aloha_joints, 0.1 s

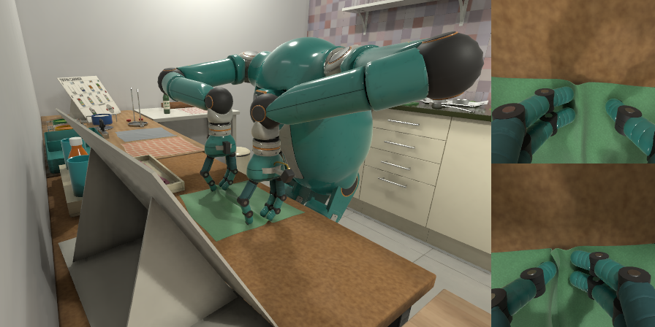R joints 100 23 -80 104 -100 84 101, 356 73 817, 0 1 -100, -100 -1 0, 13, tips 0 -25 146, 12 6 147, -12 4 147. L joints 74 88 -69 134 -100 74 67, 347 278 817, 0 0 -100, 100 1 0, 30, tips 0 41 146, 12 -8 146, -12 -5 147. Torso joints 430. Base. Camera 692 765 1138, -49 -81 -32, -86 51 1
[1.283, 1.532, -1.205, 2.343, -1.752, 1.283, 1.165, 0.24, 0.000, 0.041, 0.146, 0.012, -0.008, 0.146, -0.012, -0.005, 0.147, 1.751, 0.410, -1.404, 1.809, -1.743, 1.468, 1.769, 0.10, 0.000, -0.025, 0.146, 0.012, 0.006, 0.147, -0.012, 0.004, 0.147, 0.430, 0.000, 0.000, 0.000]

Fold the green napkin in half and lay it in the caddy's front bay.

[1.279, 1.532, -1.207, 2.352, -1.751, 1.285, 1.172, 0.21, 0.000, 0.040, 0.145, 0.012, -0.004, 0.146, -0.012, 0.000, 0.147, 1.746, 0.405, -1.406, 1.813, -1.739, 1.467, 1.774, 0.00, 0.000, -0.019, 0.145, 0.012, 0.001, 0.147, -0.012, 0.000, 0.147, 0.430, 0.000, 0.000, 0.000]
